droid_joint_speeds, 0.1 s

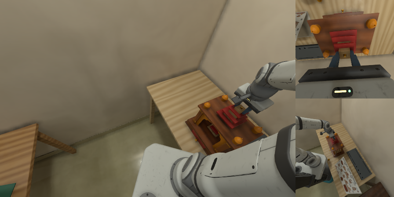R joints 25 -6 133 -10 41 33, 379 -175 361, 15 -19 -97, 78 62 0, 33. Torso joints 537. Base. Camera -6 169 819, 57 15 -81, 26 -97 0

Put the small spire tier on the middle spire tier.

[0.00, 0.03, 0.04, -0.01, -0.07, 0.02, 1.00, 0.000, 0.000, 0.000, 0.00]
